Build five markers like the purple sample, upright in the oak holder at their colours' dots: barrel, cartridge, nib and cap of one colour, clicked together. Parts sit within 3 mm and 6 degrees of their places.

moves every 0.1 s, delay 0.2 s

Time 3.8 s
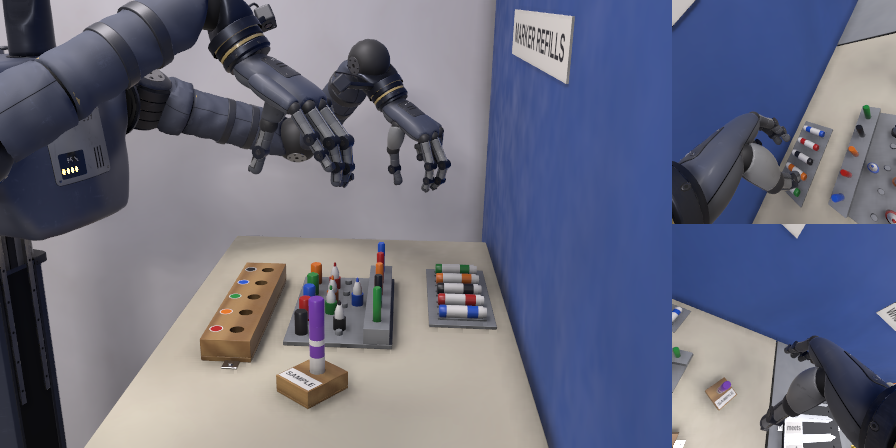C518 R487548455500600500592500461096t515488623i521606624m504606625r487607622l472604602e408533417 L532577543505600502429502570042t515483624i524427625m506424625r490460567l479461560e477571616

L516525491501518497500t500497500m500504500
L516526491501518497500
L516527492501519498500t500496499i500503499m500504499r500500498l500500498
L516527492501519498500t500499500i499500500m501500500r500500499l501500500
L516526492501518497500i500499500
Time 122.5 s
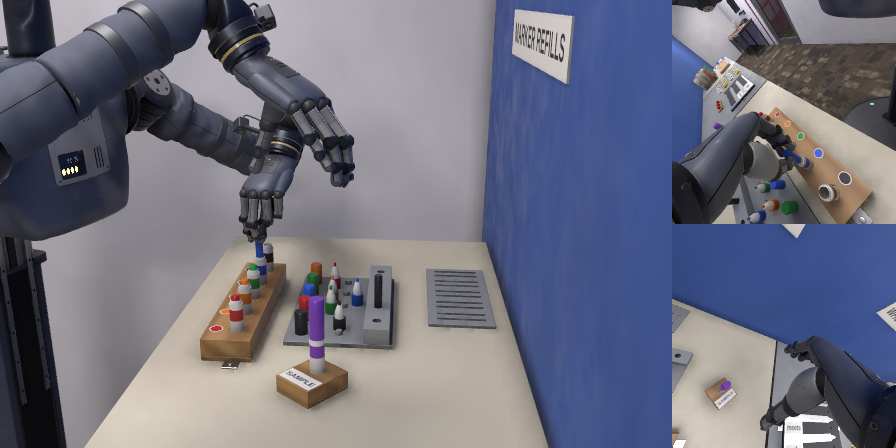C518 R487548455500600500592500461096t515488623i521606624m504606625r487607622l472604602e408533417 L464600541497600498541503591005t515464624i524443626m506444625r490458559l478460554e460588630

L500509500t500501500i500499500m500499500
L500504500t500502500i500498500m500498500
Lt500503500i500496500m500495501
L500502500500500501500t500504500i500495500m500494501
L500502500t500505500i500494500m500490502r500501503l500500502
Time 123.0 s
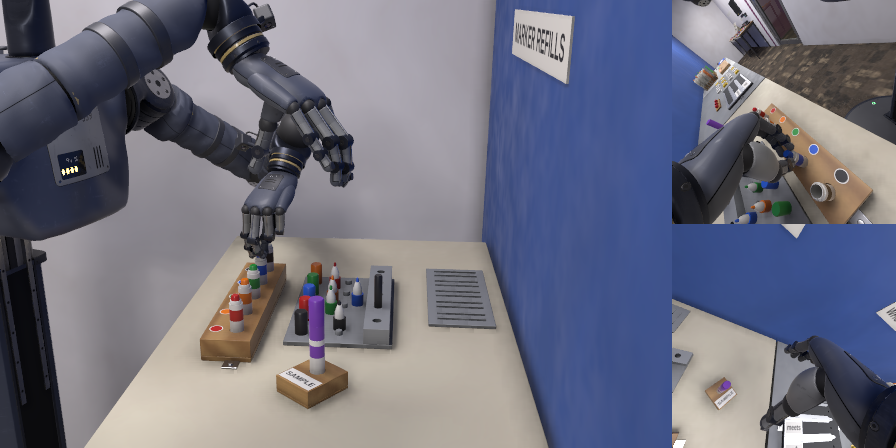C518 R486548455500600500592500461096t515488623i521606624m504606625r487607622l472604602e408533417 L464604541497600497541504591009t515467625i524441626m506444624r490458559l478460554e457589632

Lm500489502r500501505
Li499498500m501489502
Lm501496501r500501503l500500502
Lm500502500r500500502
hold
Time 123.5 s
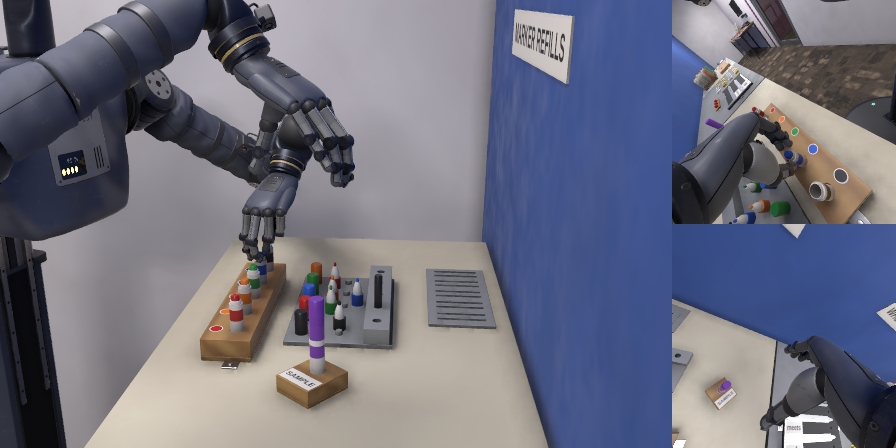C518 R487548455500600500592500461096t515488623i521606624m504606625r487607622l472604602e408533417 L464605541496600497541505591023t515471625i524435626m507431626r490459564l478460556e457589632

Lr500500501l501500501
L500499500m500501500l501500501
L500495500
L501490500l500500501
L503487498
L508486496l500501501
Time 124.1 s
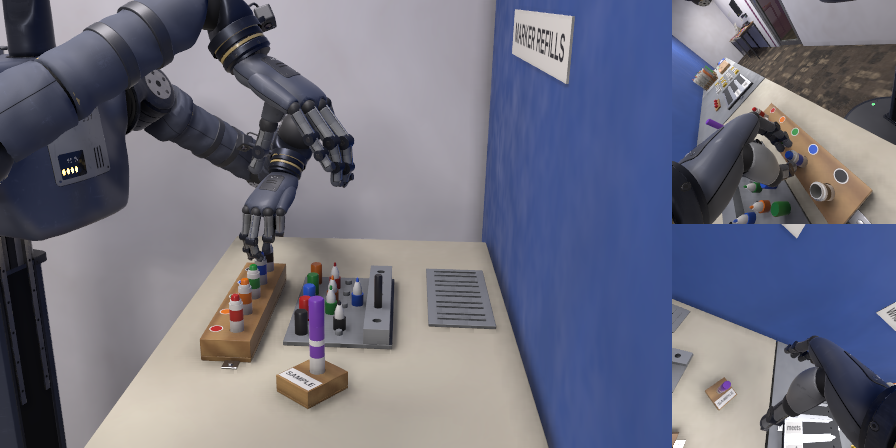C518 R487548455500600500592500461096t515488623i521606624m504606625r487607622l472604602e408533417 L464604541496600497541505591021t515472625i523435626m506435626r490460566l478460558e458589632

L518488491501500499500
L528491485l501501501
L537493481501500499500
L543495478
L545496477501500499500
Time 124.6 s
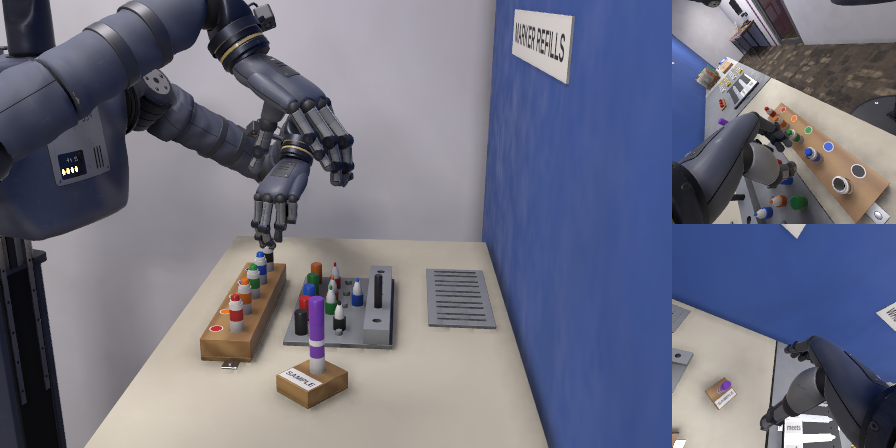C518 R486548455500600500592500461096t515488623i521606624m504606625r487607622l472604602e408533417 L474597536497600497541504591021t515472625i523435626m506435626r490460566l479461560e466587621

L544498477501500498500
L544500478
L543501478500500498500
L539503480501500498500
L534504483
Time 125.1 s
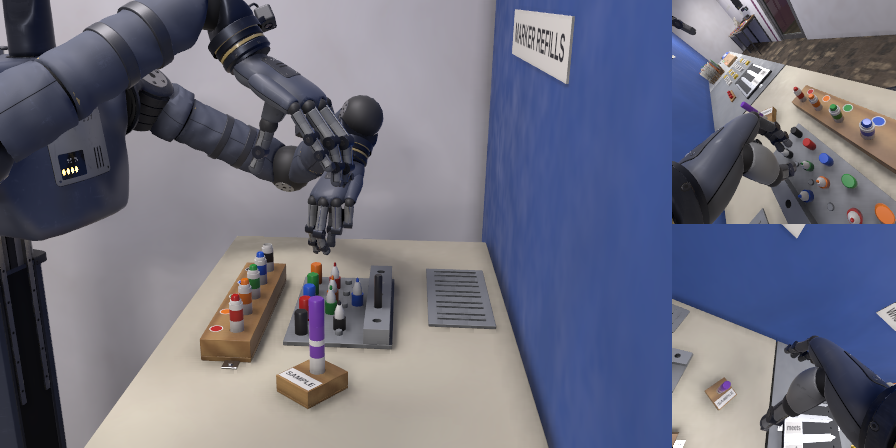C518 R487548455500600500592500461096t515488623i521606624m504606625r487607622l472604602e408533417 L498596524498600499541502591021t515472625i523435626m506435626r490460566l479461560e476582603

L527505487
L520507490
L512507494
L506505497
L502503499500500499500
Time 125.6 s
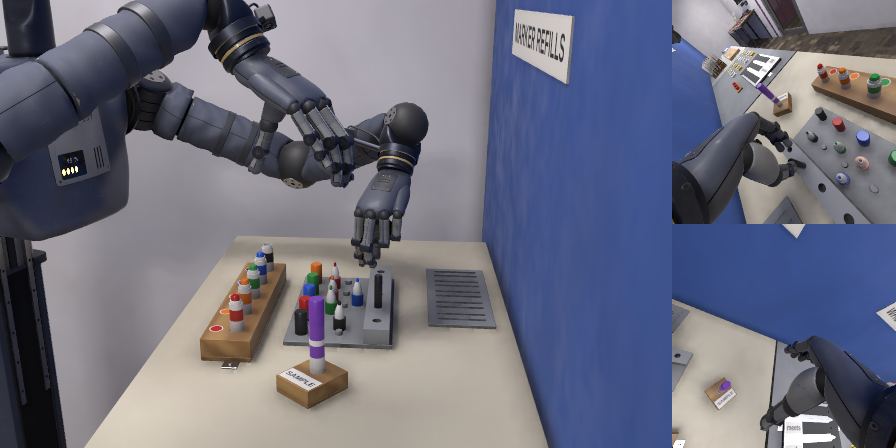C518 R487548455500600500592500461096t515488623i521606624m504606625r487607622l472604602e408533417 L513599516499600500541500591021t515472625i523435626m506435626r490460566l479461560e479578592

hold
L500500500
hold
L500501500
L500504500
L500508500
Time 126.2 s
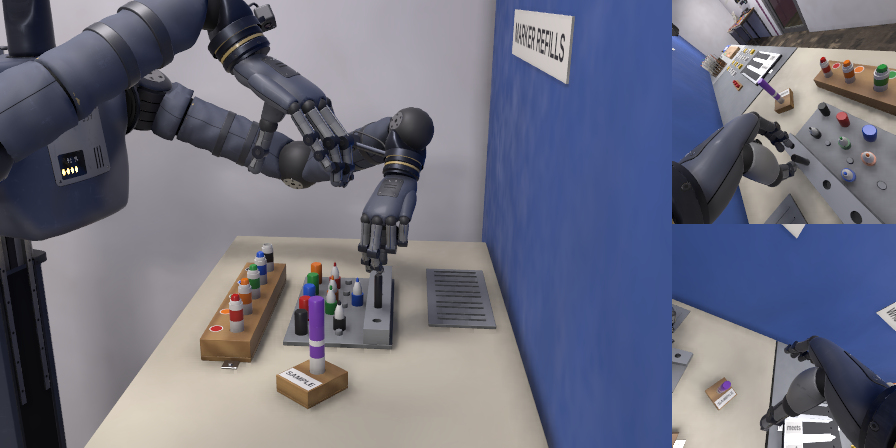C518 R487548455500600500592500461096t515488623i521606624m504606625r487607622l472604602e408533417 L514600516500600500541500591021t515472625i523435626m506435626r490460566l479461560e479578592

L499511500500499500500
L499513500t500495500i500506500m500505500
L500511500t500494500m500506500
L500507500t500494500i500507500m500506500
L500503500t500495500i500507500m500506500
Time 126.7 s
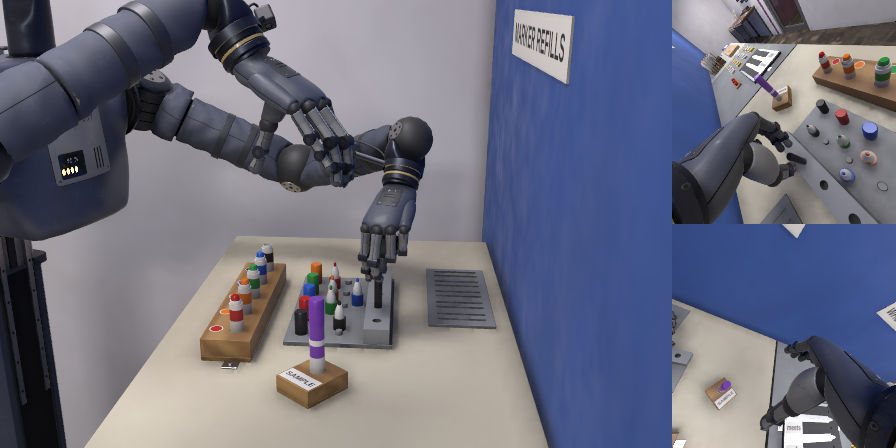C518 R487548455500600500592500461096t515488623i521606624m504606625r487607622l472604602e408533417 L514606516500600500540500591016t515469625i524438626m506438626r490460566l479461560e478581593

Lt500495500i500507500m500506500
Lt500499499i500504499m500506499
Lt501494498i499503498m500502498r500500499l500500499
Lt501491497i499503498m500502498r500500497l500500498
Ll501500497
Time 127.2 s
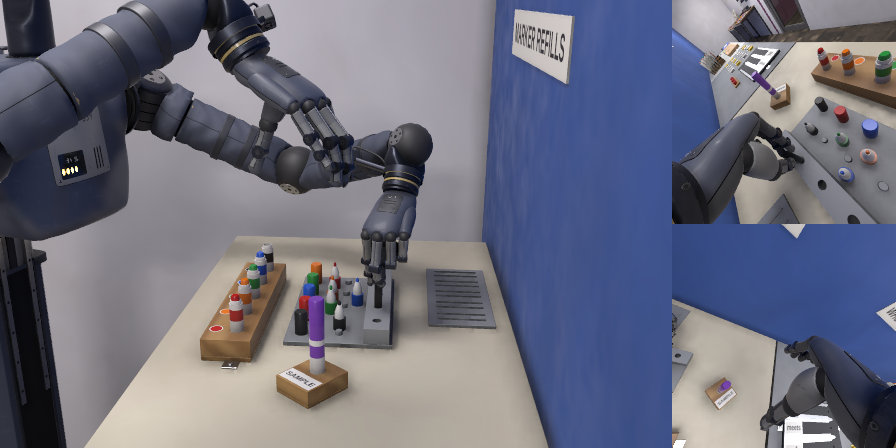C518 R486548455500600500592500461096t515488623i521606624m504606625r487607622l472604602e408533417 L514607516500600500540500591006t515466625i524446626m506445626r490460566l479461560e478581593

L499499500r500500497
L499494500t500493498r500500497l501499497
L500489500
L500482500
L499479501r500499498l500499499
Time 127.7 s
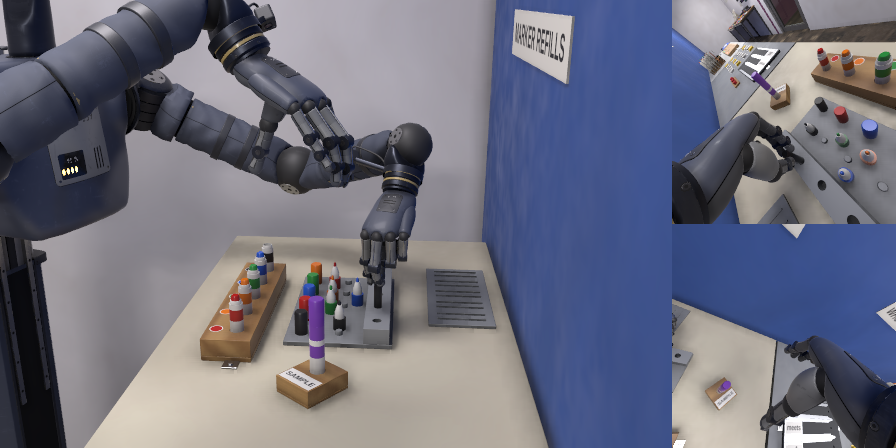C518 R487548455500600500592500461096t515488623i521606624m504606625r487607622l472604602e408533417 L514605516500600500540500591005t515465624i524445626m506443626r490460562l479461556e478580592

L493480505
L486482511
L476484520
L469484527
L463485531
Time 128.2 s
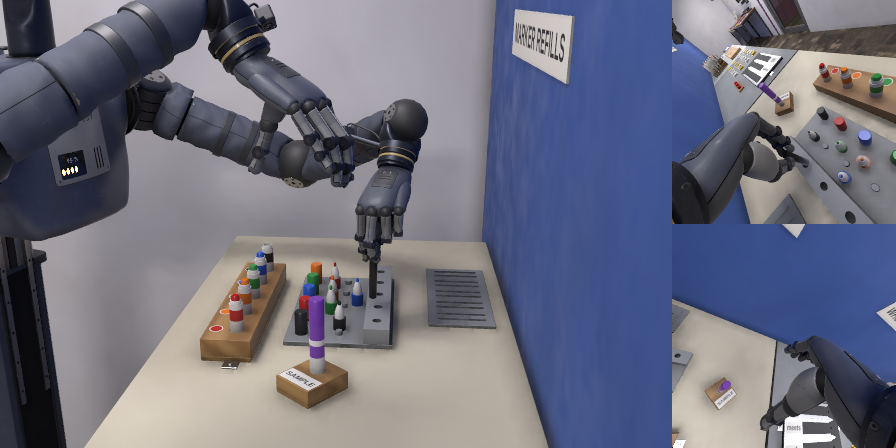C518 R487548455500600500592500461096t515488623i521606624m504606625r487607622l472604602e408533417 L510595519500600500540500591005t515465624i524445626m506443626r490459560l479459554e478579598

L461485532
L460487533
L460489533
L459490533
L460491533501500501500
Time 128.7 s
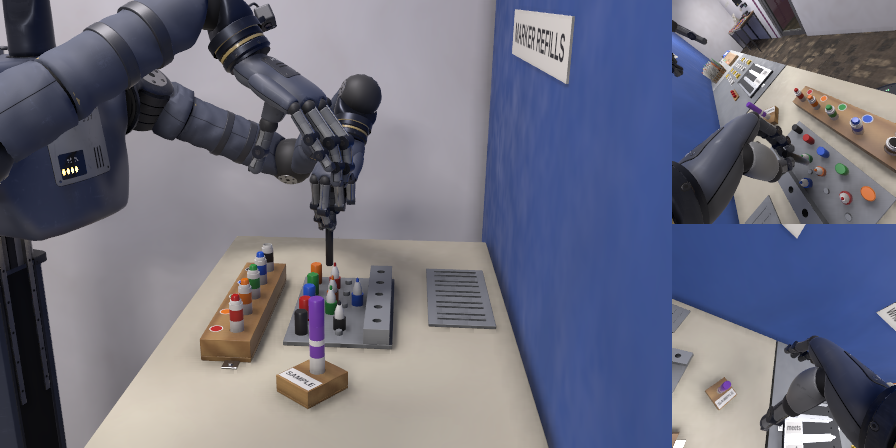C518 R487548455500600500592500461096t515488623i521606624m504606625r487607622l472604602e408533417 L490588536501600500540500592005t515465624i524445626m506443626r490459560l479459554e471581618

L463493530
L467496526
L473499521
L480501517
L487503511
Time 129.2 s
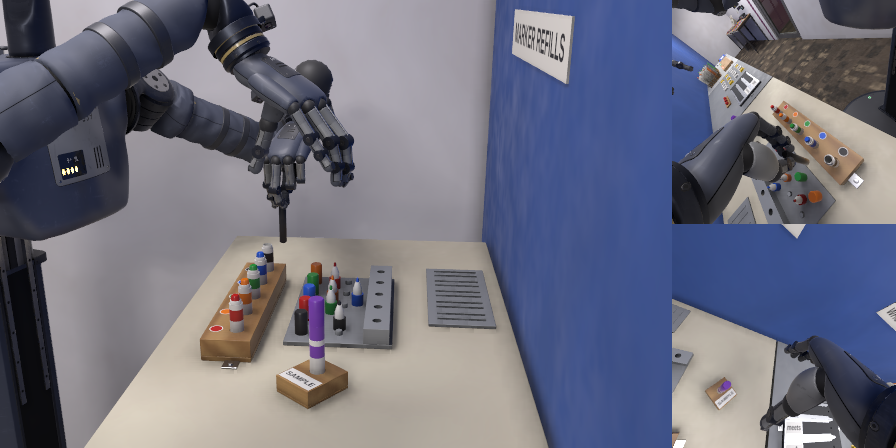C518 R486548455500600500592500461096t515488623i521606624m504606625r487607622l472604602e408533417 L470584552501600501540499592005t515465624i524445626m506443626r490459560l479459554e461578636

L493504506
L497503502
L500501500
Lt502493498r500499499l500500499
hold
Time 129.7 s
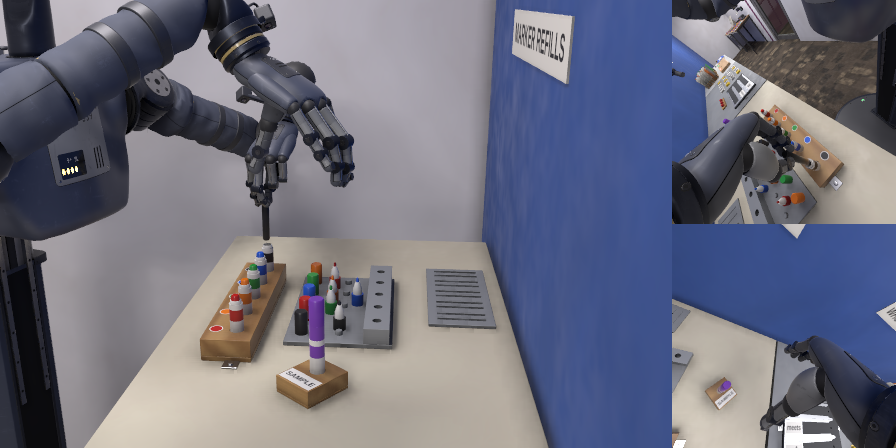C518 R487548455500600500592500461096t515488623i521606624m504606625r487607622l472604602e408533417 L465585556500600501540499592005t515465624i524445626m506443626r490459560l479459554e458577641

L500500500
L501502500
L502504499
L501505499
L500505500
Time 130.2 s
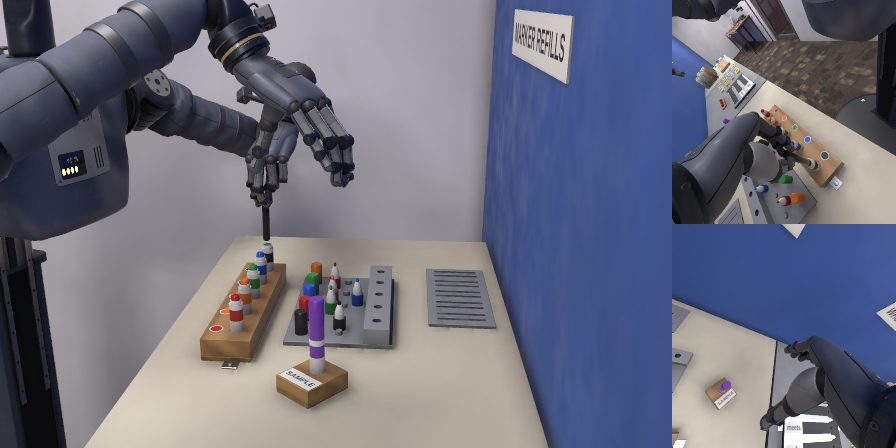C518 R487548455500600500592500461096t515488623i521606624m504606625r487607622l472604602e408533417 L466586556500600501540499592005t516464624i524445626m506443626r490458559l478459553e458578641

L500505500
L500505500
hold
hold
hold
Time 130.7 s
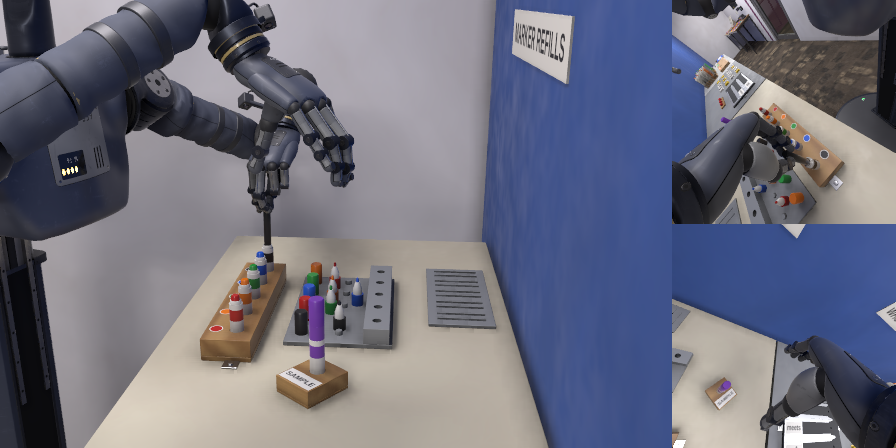C518 R487548455500600500592500461096t515488623i521606624m504606625r487607622l472604602e408533417 L466589556500600501540499592005t516464624i524445626m506443626r490458559l478459553e456578641

L499505500
L499512501499500500500
L499521502498500500500t500494498m500504498
L500527502497500499500
L500527502497500499500
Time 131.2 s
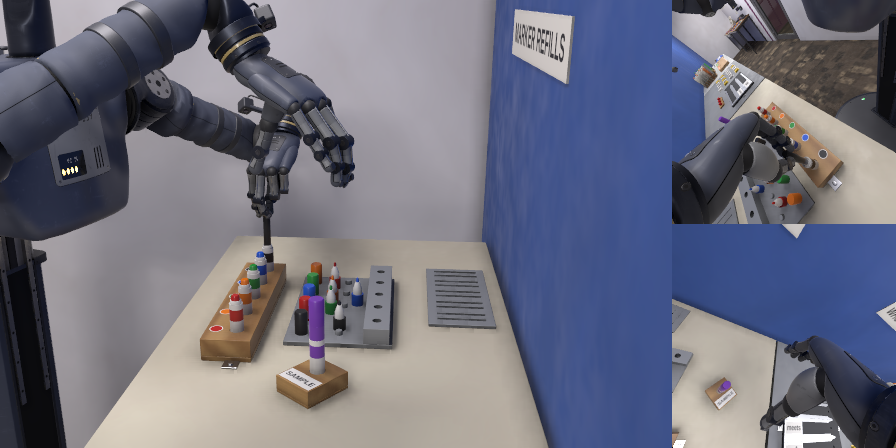C518 R487548455500600500592500461096t515488623i521606624m504606625r487607622l472604602e408533417 L466592556500600500540500592005t516464624i524445626m506443626r490458559l478459553e453580643

L499523502498500499500t500495499i500502499m500502499
L499516501498500499500t500498500i500501500m500501500
L500509500t500501500i500499500m500499500
L500504500t500502500i500498500m500498500
Lt500503500i500496500m500496501
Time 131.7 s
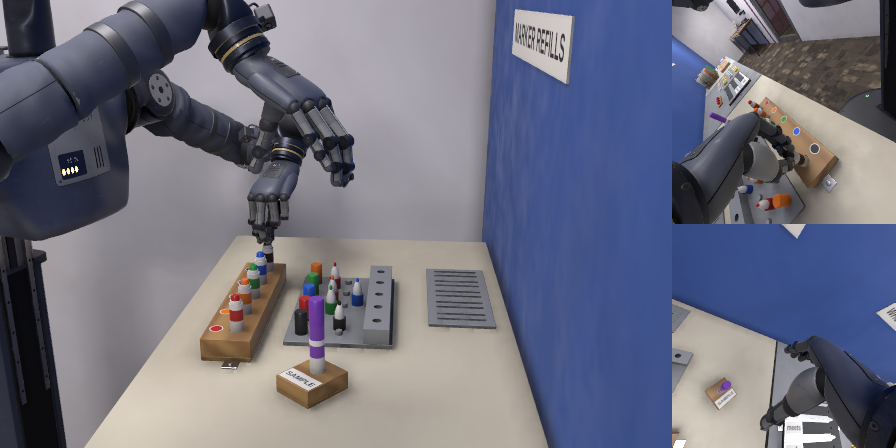C518 R487548455500600500592500461096t515488623i521606624m504606625r487607622l472604602e408533417 L465604557501600495540504591006t515465625i524445626m507444625r490458559l478459553e446581647

Lt500504500i500495500m500494501
Lt500505500i500492500m500490501r500501503l500501502
Lt500503500m500489502r500501505l501502503
Lm500491502l501502503
Lm500498501r500501503l501501503
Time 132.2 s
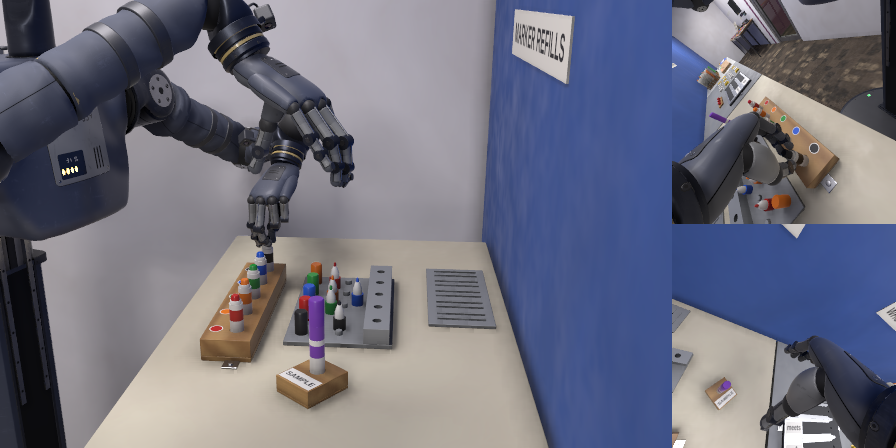C518 R487548455500600500592500461096t515488623i521606624m504606625r487607622l472604602e408533417 L465605557502600495540504591018t515471625i524437626m506438624r490459561l478460554e446582648

Lm500502500r500500502l500500502
L500496500i499500500r500500502
L500492500m500502500l500500501
L503488499500499500500l500500501
L507486498500496501500
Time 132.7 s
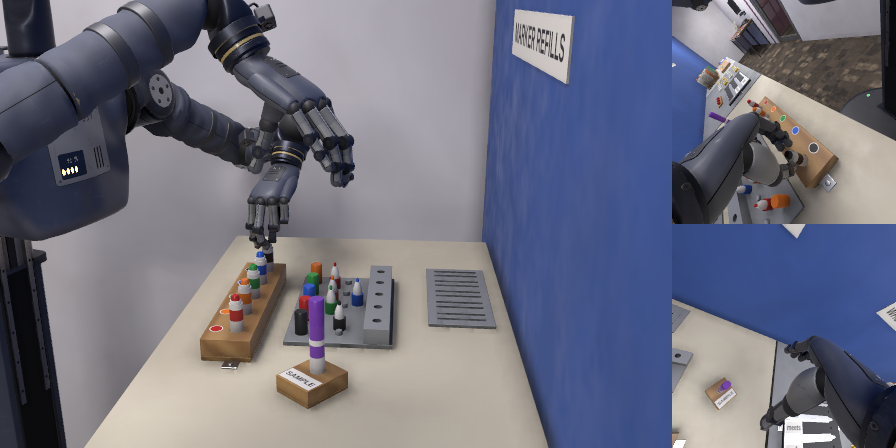C518 R487548455500600500592500461096t515488623i521606624m504606625r487607622l472604602e408533417 L466604557502600495540503591022t515472625i524435626m506434626r490460565l479461558e447581647

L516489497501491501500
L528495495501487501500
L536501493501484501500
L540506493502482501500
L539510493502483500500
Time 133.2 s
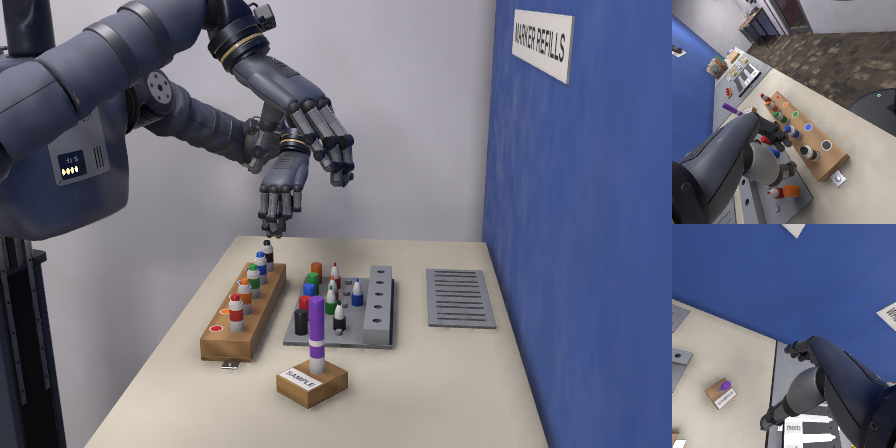C518 R486548455500600500592500461096t515488623i521606624m504606625r487607622l472604602e408533417 L475599555501600497526503596022t515472625i523435626m506435626r490460566l479461559e452581643

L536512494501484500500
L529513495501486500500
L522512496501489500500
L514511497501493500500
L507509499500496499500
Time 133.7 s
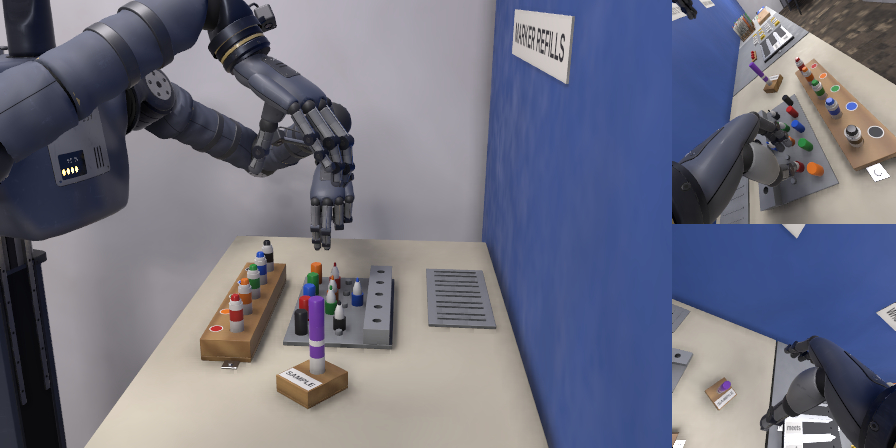C518 R487548455500600500592500461096t515488623i521606624m504606625r487607622l472604602e408533417 L493605552499600500497500600022t515472625i523435626m506435626r490460566l479461559e456585637

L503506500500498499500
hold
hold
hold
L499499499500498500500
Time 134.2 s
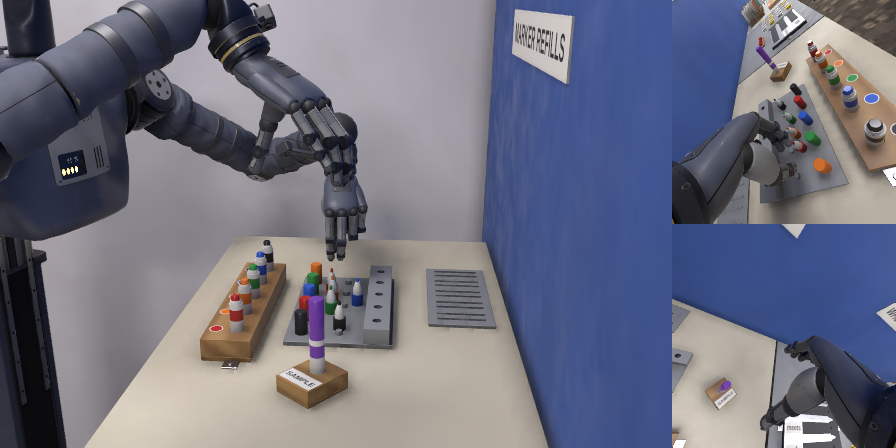C518 R487548455500600500592500461096t515488623i521606624m504606625r487607622l472604602e408533417 L496608551500600500492500600022t515472625i523435626m506435626r490460566l479461559e455586637

L499499499500496500500
L500498499500493500500
L500497498500489500500
L499497496500486500500
L498498495500484500500
L498499494500482499500
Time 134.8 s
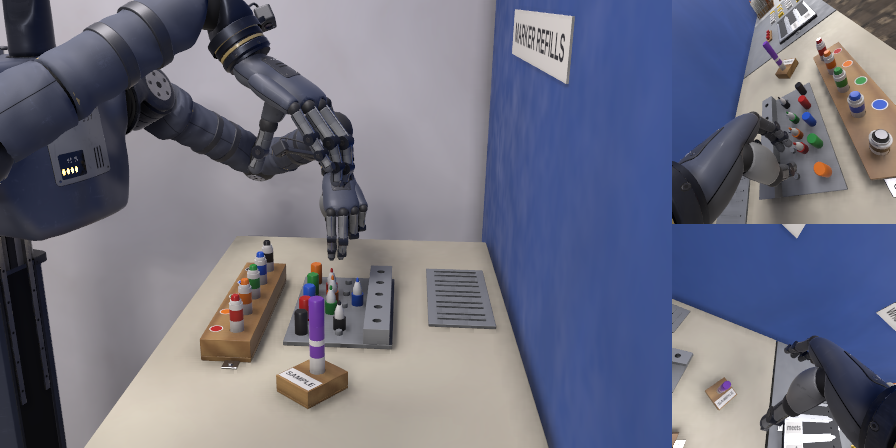C518 R487548455500600500592500461096t515488623i521606624m504606625r487607622l472604602e408533417 L496607550500600500478500598022t515472625i523435626m506435626r490460566l479461559e454586638

L499499494500482499500
L499500494500482500500
L498500494500482500500
L498501494500483500500
L499501494500483500500
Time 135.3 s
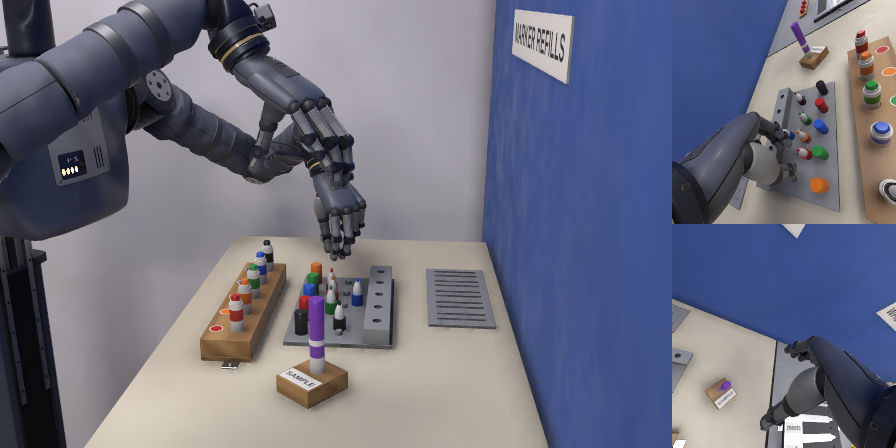C518 R487548455500600500592500461096t515488623i521606624m504606625r487607622l472604602e408533417 L496607547500600500448500585022t515472625i523435626m506435626r490460566l479461559e454589636

L499501494500484500500
L499502495500486499500
L499502497500489499500
L499502498500492500500
L499502499500494500500
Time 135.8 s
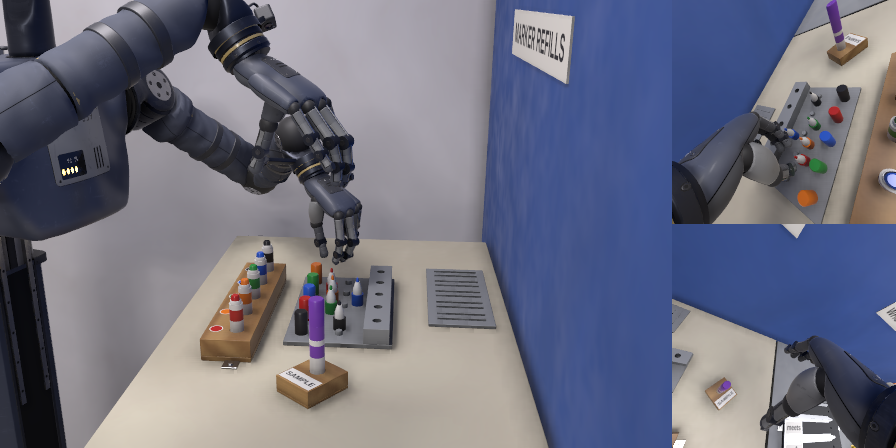C518 R487548455500600500592500461096t515488623i521606624m504606625r487607622l472604602e408533417 L495608545501600500425501566022t515472625i523435626m506435626r490460566l479461559e454593630

L500502499500497500500
hold
hold
hold
L500502501500499500500
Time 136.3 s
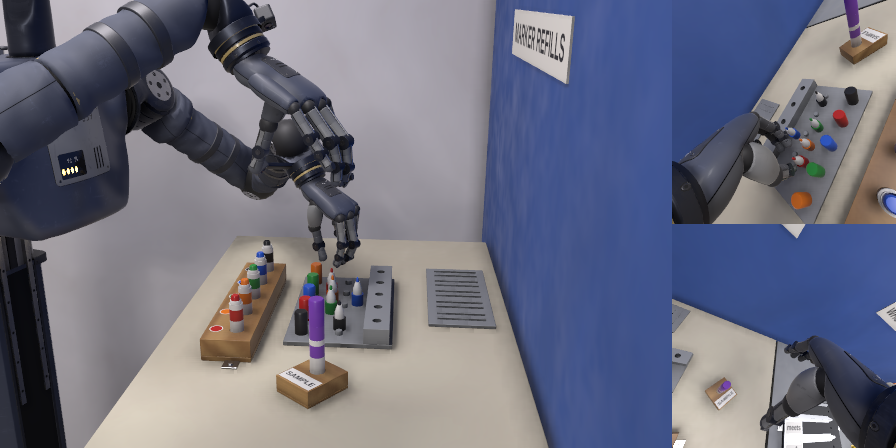C518 R487548455500600500592500461096t515488623i521606624m504606625r487607622l472604602e408533417 L495609544501600500421501561022t515472625i523435626m506435626r490460566l479461559e454594629

L500506501
L500509501
L501511501
L500515500
L499518500t500495500i500505500m500506500
L500514500t500494500i500506500
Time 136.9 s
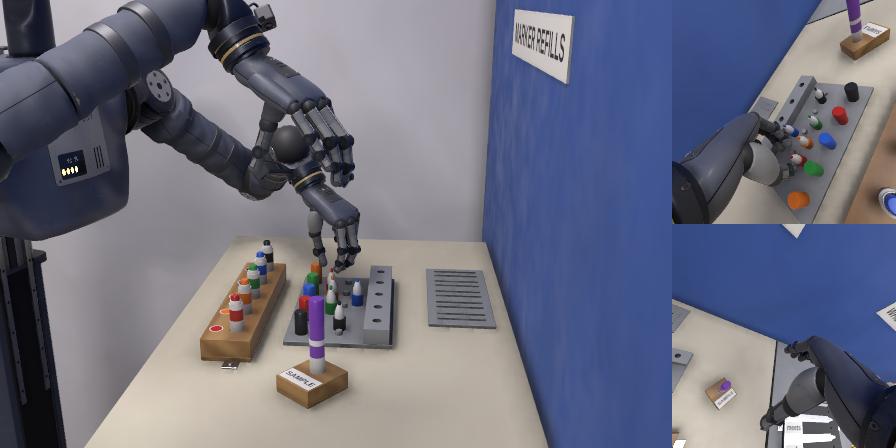C518 R487548455500600500592500461096t515488623i521606624m504606625r487607622l472604602e408533417 L495613544501600500420501560022t515472625i523435626m506435626r490460566l479461559e452596630

L500509500t500494499i500506499m500507499
Lt500494499i500506499m500507499
Lt500499500i500505500m500504500
Lt500497499i500501500m500501499
L500501500t501491497i499501499m499502498r500500497l500499498
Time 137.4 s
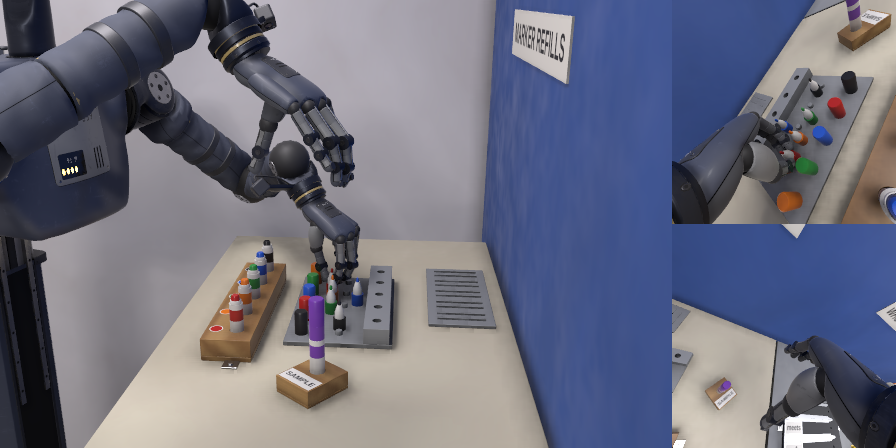C518 R486548455500600500592500461096t515488623i521606624m504606625r487607622l472604602e408533417 L495618544501600500420501560009t515467625i524442625m507443626r490460566l479461559e450597631

Ll501499497
Li500503499m500505499r500500497
L500500500i500504499r500500497l501499498
L500495500m500505498l500500498
L499489499501501500500t500493498r500500497l500500498
